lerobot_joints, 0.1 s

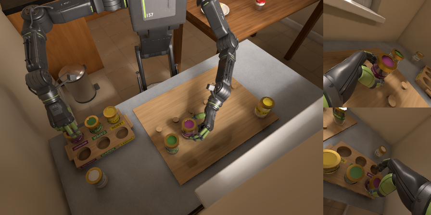R joints 96 74 -108 81 103 -42 -15, 534 -467 973, 0 0 -100, 96 28 0, 69, tips 15 5 124, 24 89 125, 6 88 126, -10 40 64, -22 39 58. L joints 44 20 -50 65 81 -27 31, 633 4 903, 3 -87 -50, -100 -3 0, 52, tips 13 -14 124, 24 -81 125, 6 -82 125, -10 -40 60, -21 -40 55. Torso joints 464. Base. Camera 979 -170 1650, -55 9 -83, 22 97 -4
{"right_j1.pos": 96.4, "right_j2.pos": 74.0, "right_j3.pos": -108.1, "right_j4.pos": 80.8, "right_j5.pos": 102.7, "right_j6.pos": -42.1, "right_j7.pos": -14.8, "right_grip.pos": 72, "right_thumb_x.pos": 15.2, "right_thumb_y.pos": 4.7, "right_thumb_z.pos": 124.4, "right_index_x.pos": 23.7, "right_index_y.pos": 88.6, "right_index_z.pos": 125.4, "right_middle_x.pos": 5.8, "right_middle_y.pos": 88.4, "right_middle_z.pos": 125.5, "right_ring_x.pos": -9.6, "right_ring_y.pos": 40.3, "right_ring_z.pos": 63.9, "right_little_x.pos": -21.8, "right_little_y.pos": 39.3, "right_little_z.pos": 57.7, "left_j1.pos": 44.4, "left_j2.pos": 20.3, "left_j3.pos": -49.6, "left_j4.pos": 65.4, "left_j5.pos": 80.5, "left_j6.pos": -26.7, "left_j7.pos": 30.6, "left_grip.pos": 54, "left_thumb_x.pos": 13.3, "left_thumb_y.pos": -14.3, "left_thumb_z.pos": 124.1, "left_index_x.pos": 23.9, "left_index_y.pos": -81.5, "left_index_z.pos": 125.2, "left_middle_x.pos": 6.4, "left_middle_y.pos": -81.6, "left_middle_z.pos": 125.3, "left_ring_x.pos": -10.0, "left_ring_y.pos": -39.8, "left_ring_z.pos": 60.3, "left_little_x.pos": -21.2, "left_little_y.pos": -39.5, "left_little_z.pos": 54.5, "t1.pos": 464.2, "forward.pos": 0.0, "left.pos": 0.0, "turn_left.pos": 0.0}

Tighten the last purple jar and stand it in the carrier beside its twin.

{"right_j1.pos": 97.8, "right_j2.pos": 73.3, "right_j3.pos": -107.6, "right_j4.pos": 85.9, "right_j5.pos": 109.1, "right_j6.pos": -45.5, "right_j7.pos": -27.6, "right_grip.pos": 72, "right_thumb_x.pos": 15.3, "right_thumb_y.pos": 4.5, "right_thumb_z.pos": 124.4, "right_index_x.pos": 23.7, "right_index_y.pos": 88.8, "right_index_z.pos": 125.4, "right_middle_x.pos": 5.7, "right_middle_y.pos": 88.4, "right_middle_z.pos": 125.5, "right_ring_x.pos": -9.6, "right_ring_y.pos": 40.3, "right_ring_z.pos": 65.9, "right_little_x.pos": -21.0, "right_little_y.pos": 39.5, "right_little_z.pos": 59.1, "left_j1.pos": 41.1, "left_j2.pos": 26.0, "left_j3.pos": -49.6, "left_j4.pos": 76.9, "left_j5.pos": 84.6, "left_j6.pos": -31.2, "left_j7.pos": 28.1, "left_grip.pos": 39, "left_thumb_x.pos": 16.1, "left_thumb_y.pos": -29.8, "left_thumb_z.pos": 122.3, "left_index_x.pos": 23.5, "left_index_y.pos": -73.0, "left_index_z.pos": 124.5, "left_middle_x.pos": 6.1, "left_middle_y.pos": -73.7, "left_middle_z.pos": 123.9, "left_ring_x.pos": -10.0, "left_ring_y.pos": -40.8, "left_ring_z.pos": 57.3, "left_little_x.pos": -21.2, "left_little_y.pos": -40.6, "left_little_z.pos": 52.5, "t1.pos": 463.6, "forward.pos": 0.0, "left.pos": 0.0, "turn_left.pos": 0.0}
